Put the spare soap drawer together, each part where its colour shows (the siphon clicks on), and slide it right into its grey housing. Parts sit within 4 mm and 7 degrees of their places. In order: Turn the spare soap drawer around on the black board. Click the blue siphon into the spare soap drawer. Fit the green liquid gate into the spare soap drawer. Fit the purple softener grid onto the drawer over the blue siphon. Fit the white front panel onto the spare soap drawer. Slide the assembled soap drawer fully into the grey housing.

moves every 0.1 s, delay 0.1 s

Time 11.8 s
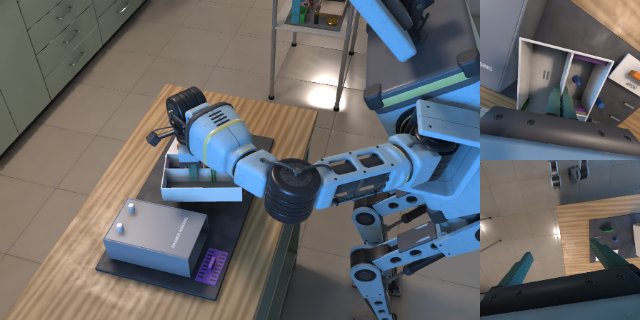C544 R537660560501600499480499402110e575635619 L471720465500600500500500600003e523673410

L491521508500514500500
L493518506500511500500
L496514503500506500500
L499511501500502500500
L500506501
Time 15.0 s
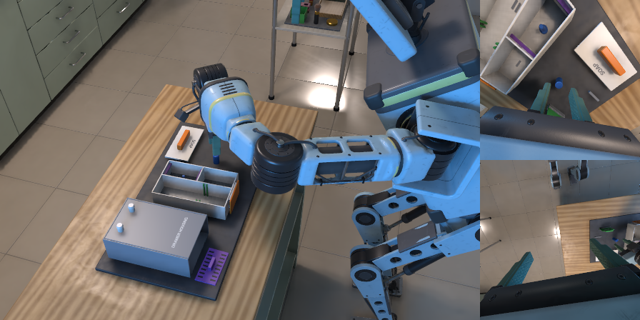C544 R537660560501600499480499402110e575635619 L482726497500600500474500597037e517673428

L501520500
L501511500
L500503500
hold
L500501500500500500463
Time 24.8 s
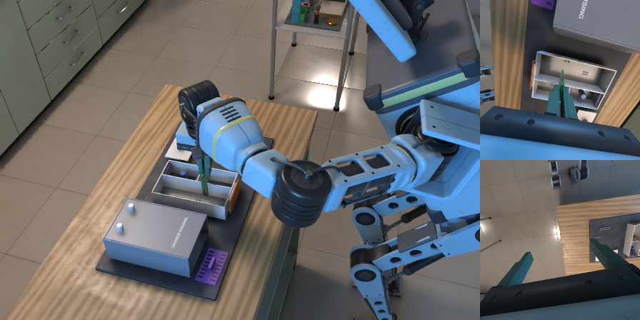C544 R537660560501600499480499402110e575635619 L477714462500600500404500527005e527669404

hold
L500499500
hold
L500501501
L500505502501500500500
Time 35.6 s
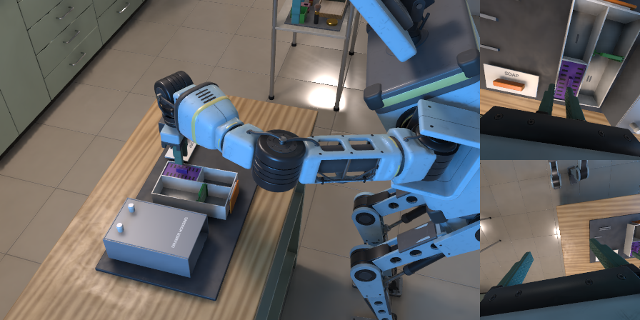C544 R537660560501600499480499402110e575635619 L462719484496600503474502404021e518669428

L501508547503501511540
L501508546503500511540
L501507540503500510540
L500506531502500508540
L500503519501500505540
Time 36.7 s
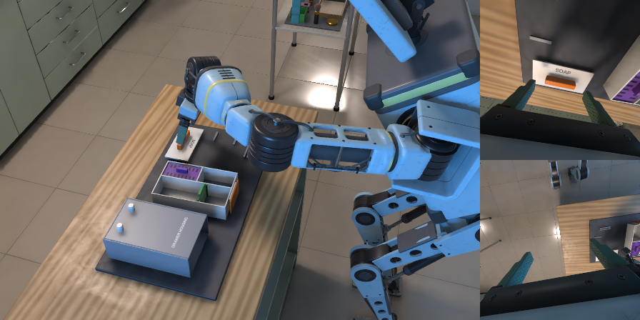C544 R537660560501600499480499402110e575635619 L462724514472596509472501404092e516671442

L497512500500499500500e499504503
L493524501e499510505
L493526501499500500500e499512506
L494520501e499509506
L497512500
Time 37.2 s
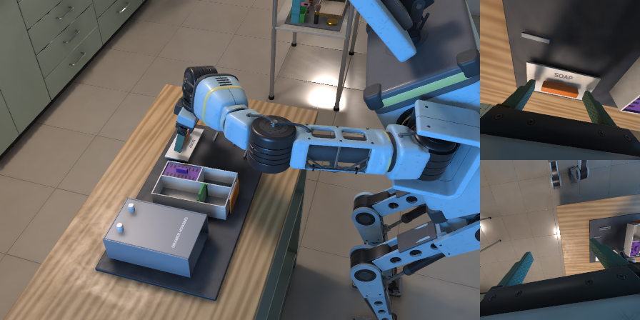C544 R537660560501600499480499402110e575635619 L460731514472596509473501404092e516674444

L499503500
hold
L500502500499500500460
L500502500499500500460
L500502500500499500460
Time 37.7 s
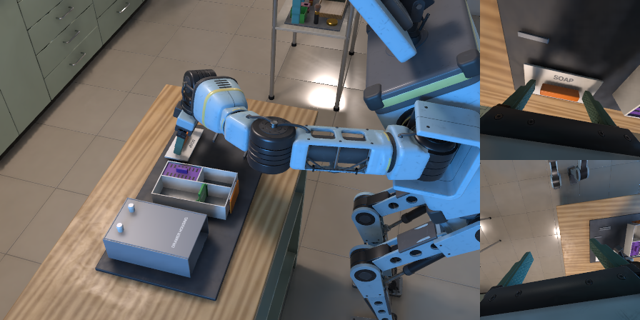C544 R537660560501600499480499402110e575635619 L459734515472596509473501404084e515675445

L500502499500499500460
L500502500499500500490
L500502499499500500490
L500500499500500500490
L500491499
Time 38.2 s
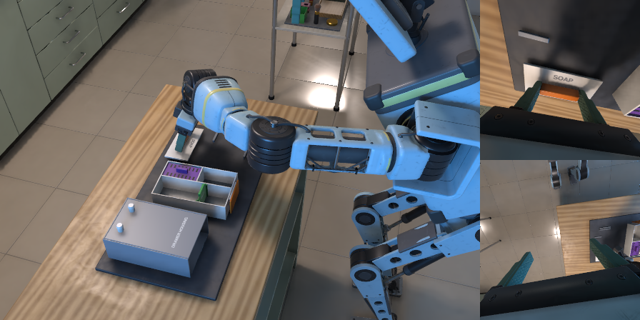C544 R537660560501600499480499402110e575635619 L459734514472596509473501404069e515675445

L500478500
L500464501
L500457500
L500455500e504477502
L500457500e504476505
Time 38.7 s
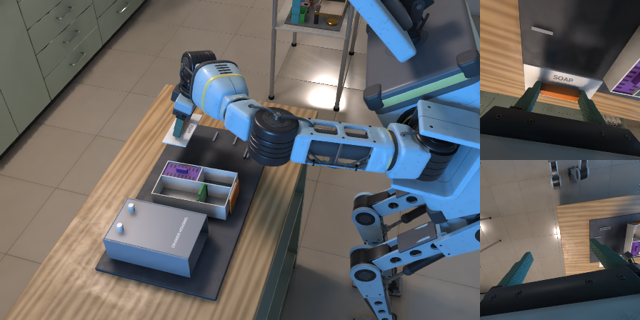C544 R537660560501600499480499402110e575635619 L459718514472596509473501404069e516669445

L500465500
L500477500
L500487500
hold
hold
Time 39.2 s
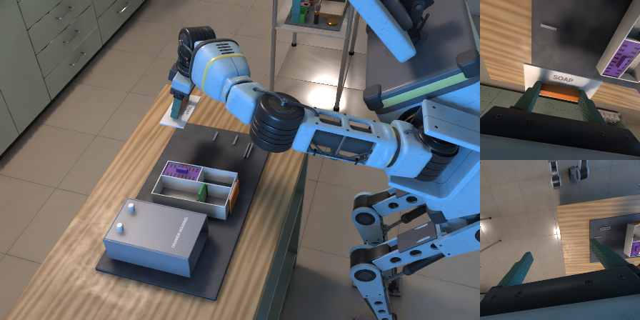C544 R537660560501600499480499402110e575635619 L459704514472596509473501404069e518661446

hold
B500501503
B500503511
B501506523
B501509536
B501511547
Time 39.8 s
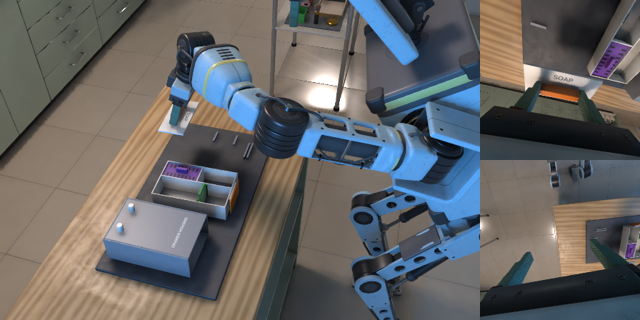C544 R535660556501600499483499401110e571635616 L459704507472596507476500403069e519661441

B502514557
B502516564
B502518570
B501518573
B501518575
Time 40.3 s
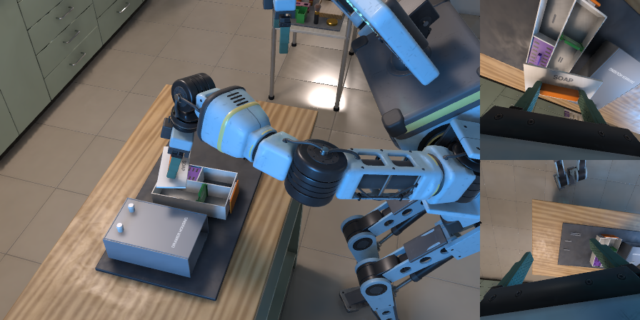C544 R523660521501600499509499400110e545635592 L461704455471596500501501400069e534661410

B501518575
B502518573
B502517568
B501515561
B501513552
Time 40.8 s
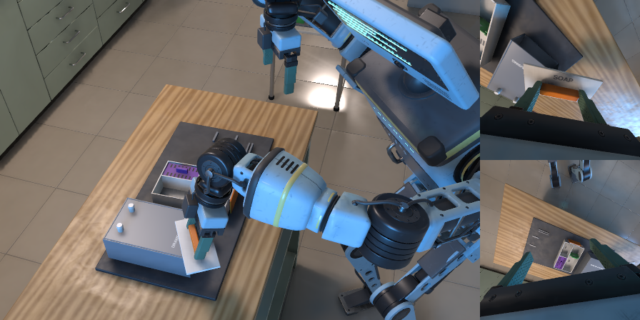C544 R520660481501600500536500407110e522635555 L478704401472596492529501404069e562661378

B501511542
B501508532
B501505520
hold
hold
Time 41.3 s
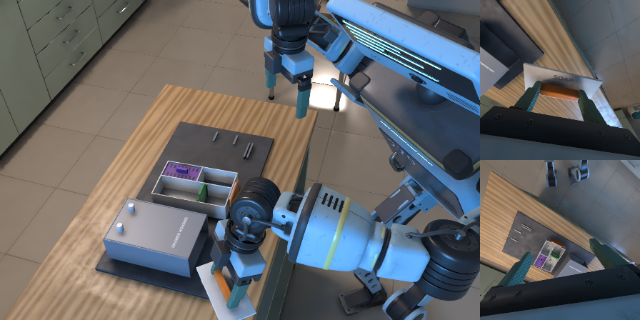C544 R523660463501600500547500412110e514635533 L492704378473596489541501409069e580661364

hold
hold
hold
L500500500497511499500
L500500500494523497500
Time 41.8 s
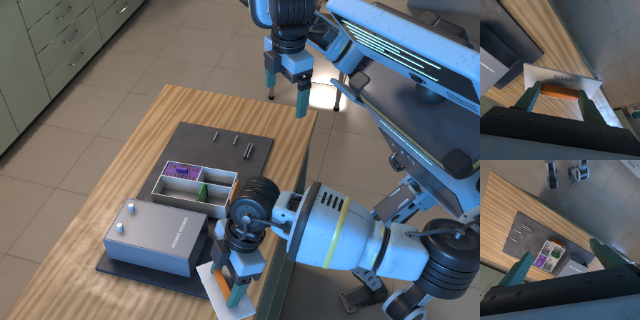C544 R522660463501600500547499412110e514635534 L491704379473596489539500408069e580661364

L500500500491533495500
L500500500488541495500
L500500500487544495500e502498499
L500499500487545494500
L500499500487545494500
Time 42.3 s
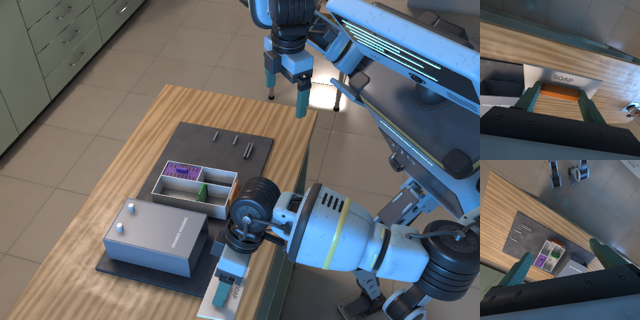C544 R522660463501600500547499412110e514635533 L491704378473596489468480407069e580662363

L500501500487545494500
L500500500487545494500e501499500
L500499500487546494500
L500499500487546494500
L500501500487545494500e500500500
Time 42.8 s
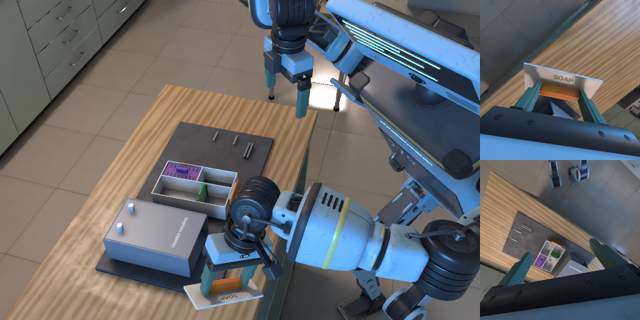C544 R523660463501600500547499412110e514635533 L491704379473596489409471471069e580662363

L500500500487546494500
L500499500487545494500
L500500500487545494500e500497501
L500500500488544495500
L500499500490537495500
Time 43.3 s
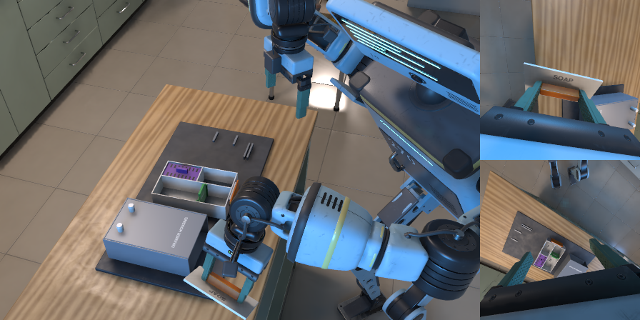C544 R522660463501600500547499412110e514635534 L491704378473596488420484557069e580662364

L500500502492528497500
L500502511494518502500
L501504520497510507500
L502505530498509511500
L502505537497510513500e507499492
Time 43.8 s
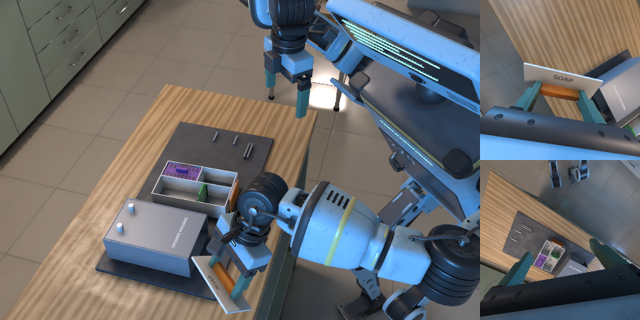C544 R522660463501600500547499412110e514635533 L491705383467594488447492585069e581663362

L502505540497511514500e504500495
L503505541497511514500e503502496
L503506540497511514500e502503497
L503505540497511514500e498504501
L503506541497511513500e496507502
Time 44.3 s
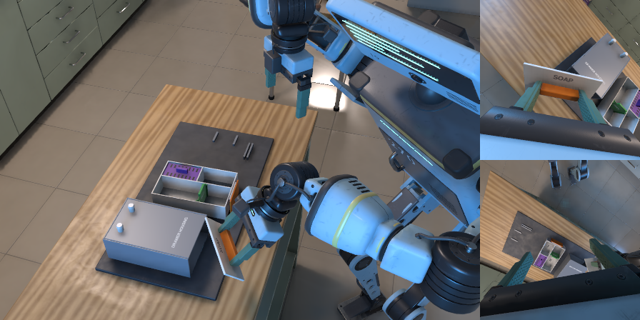C544 R522660463501600500547499412110e514635534 L493708404442581492468487594069e583663359

L503505541498511514500e493506506
L503505541498511514500
L504506541497511514500
L504504541496511514500
L504505541497511514500
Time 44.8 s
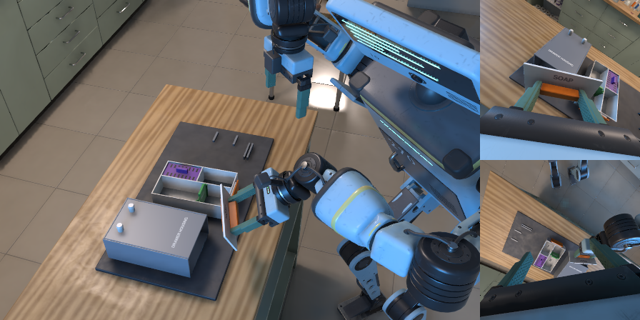C544 R522660463501600500547499412110e514635533 L495711429420560503494487599069e580667362

L504505541497511514500
L505505541497511515500
L505504541497510515500
L505504539497510513500
L504503533497509511500
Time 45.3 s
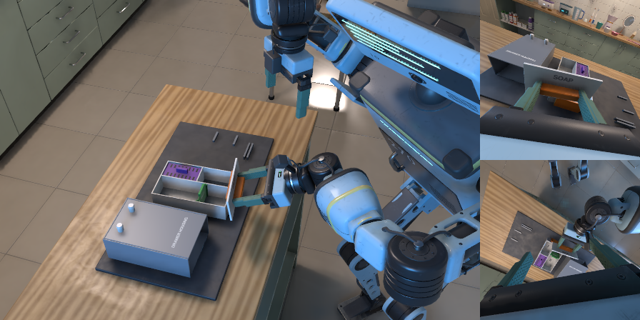C544 R523660463501600500547499412110e514635533 L497714452409538517517495598069e573677369

L503502522498506508500
L502501511499503504500
hold
hold
hold
L498506499501500501500
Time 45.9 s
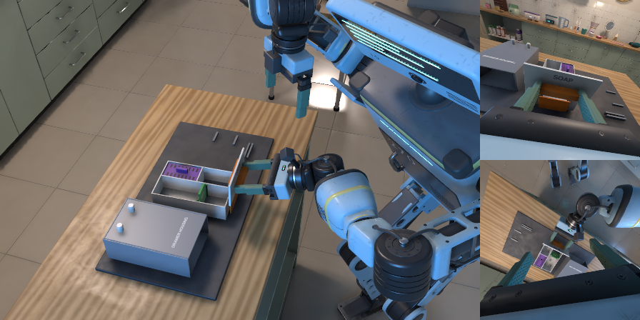C544 R523660463501600500547499412110e514635533 L498715460407529524525499597069e570682374

L497512499501500503500
L498514499
L499514500
L500518500
L500527500e499510503
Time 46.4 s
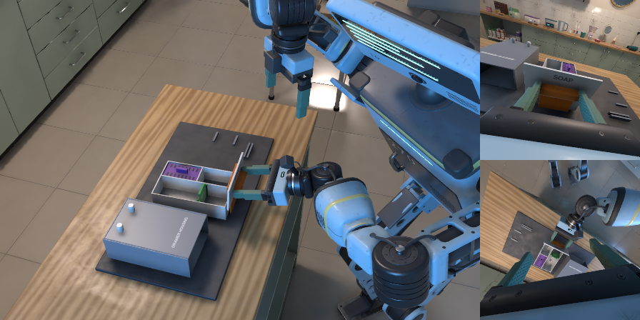C544 R523660463501600500547499412110e514635533 L497718460406525524525499597069e570687374

L499535501e498511506
L497543501
L495532501
L500526499
L501517499
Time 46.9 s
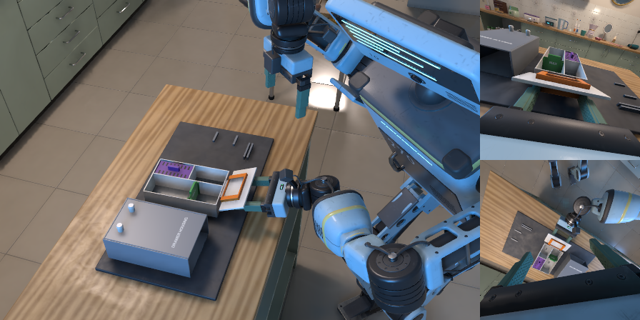C544 R522660463501600500547499412110e514635534 L497729460406524524525499597070e570695376

hold
hold
hold
hold
hold
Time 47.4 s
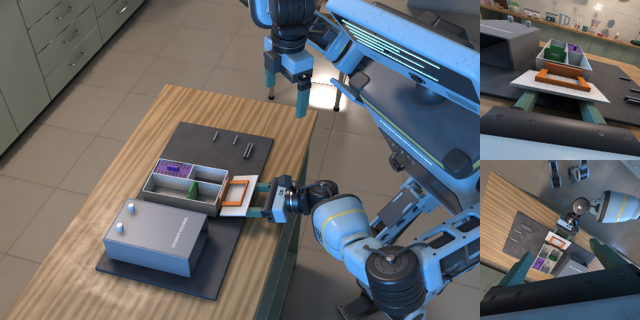C544 R522660463501600500547499412110e514635533 L497735460407527524524499597069e570696376

hold
L505495499
L509490498500500498500
L507483497499500494500
L504478497497500490500
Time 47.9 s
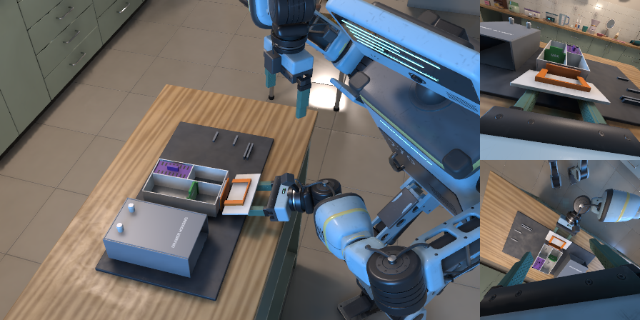C544 R522660463501600500547499412110e514635533 L499732459407528524524499597069e570695375

L503475499496500487500
L503475500497500487500
L502481500498500490500
L501487499498500493500
hold
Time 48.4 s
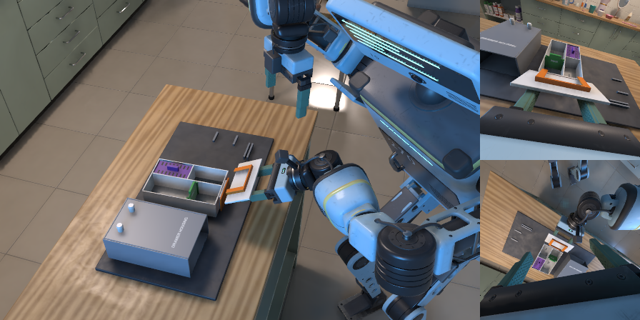C544 R523660463501600500547499412110e514635533 L501720459415547522525499597069e570676374

L500498500
hold
hold
B497498496
B489491486
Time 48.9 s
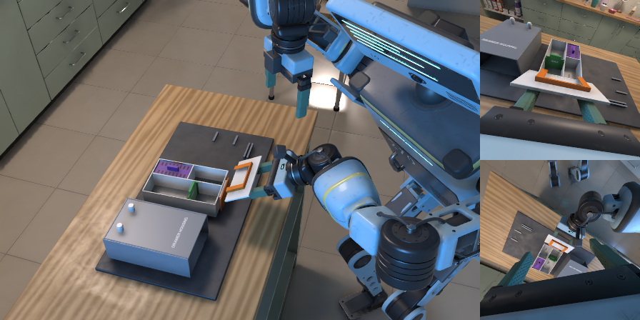C544 R522660463501600500547499412110e514635533 L502719459416550522525499597069e570673375

B478483473
B469477462
B465475457
B466476458
B473481467
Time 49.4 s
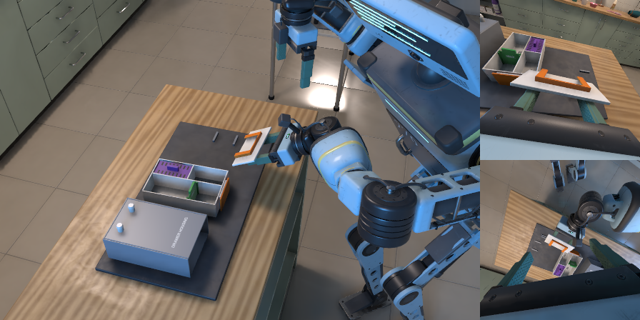C544 R530660494501600500536499407110e527635560 L508719491420550532537499593069e566673396

B484489480
hold
hold
hold
hold
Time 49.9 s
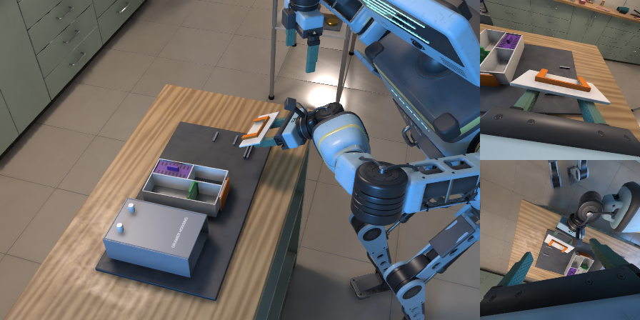C544 R533660504501600500531499405110e538635575 L512719503421550536541499591069e565673409

hold
hold
hold
L497499494498499495500
L494498487496498490500
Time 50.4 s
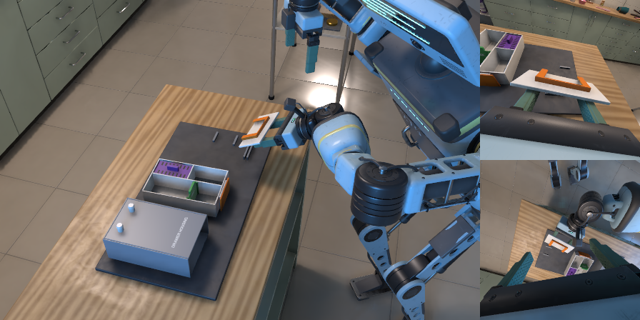C544 R533660504501600500531499405110e537635575 L512719503422551536541499591069e565674409

L492497482495498487500
L491496480495498485500
L490496479494497484500
L490496478494497483500
L491496478494497483500
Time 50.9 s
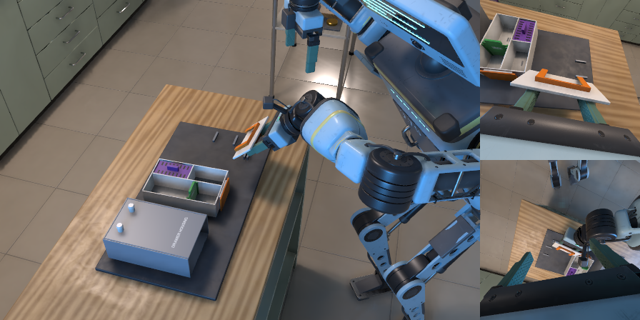C544 R533660504501600500531499405110e537635575 L507717492437574526537498593069e567663407

L491496477494497484500
L491497477494497484500
L491498476494497483500
L490498475494497483500
L489498474494497484500
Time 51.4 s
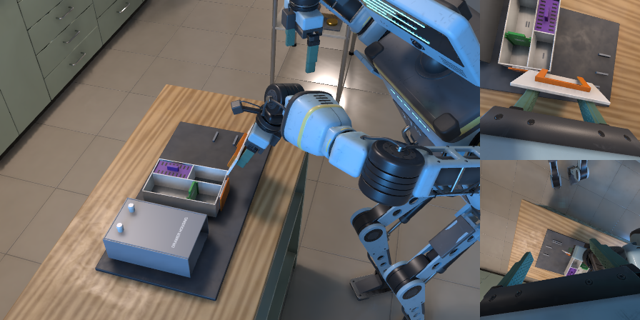C544 R533660504501600500531499405110e537635575 L502715480463592515531497595069e567659409

L488499472494497484500
L488500471494497484500
L488501472494497485500
L489502474495498486500
L493507483496499491500
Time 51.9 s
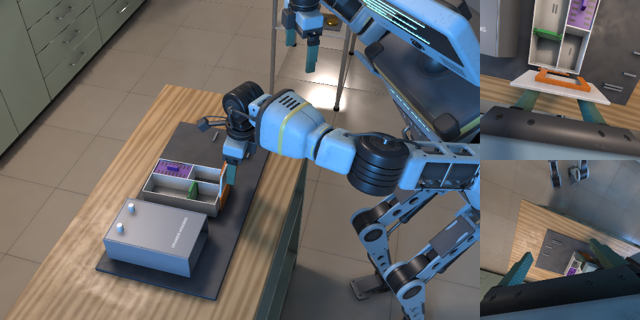C544 R533660504501600500531499405110e537635575 L496715466490599504526498597069e564663418

L496511491498499496500
L498508496
hold
hold
hold
L501501501
